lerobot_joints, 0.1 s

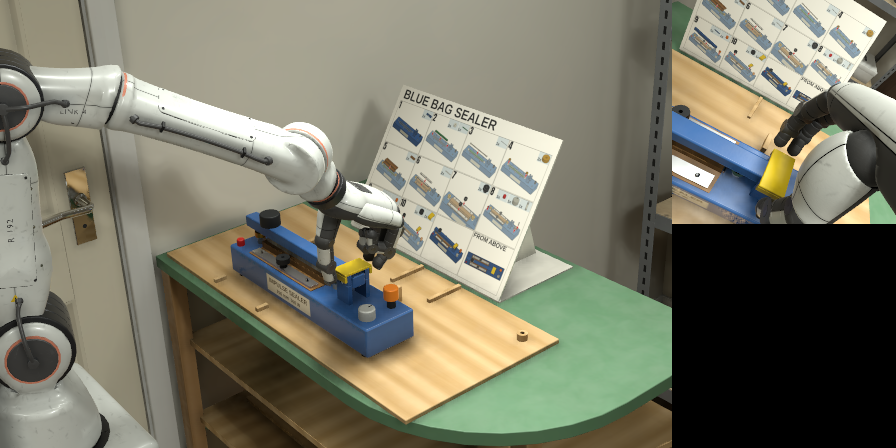R joints 18 -2 120 27 38 -52, 585 -61 133, 1 17 -99, 100 1 2, 69, tips 22 21 177, 34 111 178, 9 111 178, -14 59 84, -31 57 76. Torso joints 457. Base. Camera -321 -1293 960, 52 73 -44, 80 -60 -5
{"j1.pos": 18.1, "j2.pos": -2.0, "j3.pos": 119.9, "j4.pos": 27.0, "j5.pos": 38.2, "j6.pos": -51.7, "grip.pos": 50, "thumb_x.pos": 21.6, "thumb_y.pos": 21.0, "thumb_z.pos": 177.0, "index_x.pos": 33.8, "index_y.pos": 111.2, "index_z.pos": 178.0, "middle_x.pos": 9.2, "middle_y.pos": 110.9, "middle_z.pos": 177.9, "ring_x.pos": -14.1, "ring_y.pos": 59.1, "ring_z.pos": 83.9, "little_x.pos": -31.0, "little_y.pos": 57.0, "little_z.pos": 76.1, "t1.pos": 457.2, "forward.pos": 0.0, "left.pos": 0.0, "turn_left.pos": 0.0}

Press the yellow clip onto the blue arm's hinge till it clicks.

{"j1.pos": 18.1, "j2.pos": -2.1, "j3.pos": 119.8, "j4.pos": 26.9, "j5.pos": 38.3, "j6.pos": -51.6, "grip.pos": 49, "thumb_x.pos": 21.6, "thumb_y.pos": 22.3, "thumb_z.pos": 177.0, "index_x.pos": 33.8, "index_y.pos": 111.2, "index_z.pos": 178.1, "middle_x.pos": 9.1, "middle_y.pos": 110.8, "middle_z.pos": 177.9, "ring_x.pos": -14.1, "ring_y.pos": 57.9, "ring_z.pos": 89.2, "little_x.pos": -30.2, "little_y.pos": 56.3, "little_z.pos": 81.3, "t1.pos": 457.3, "forward.pos": -0.1, "left.pos": -0.2, "turn_left.pos": 0.0}
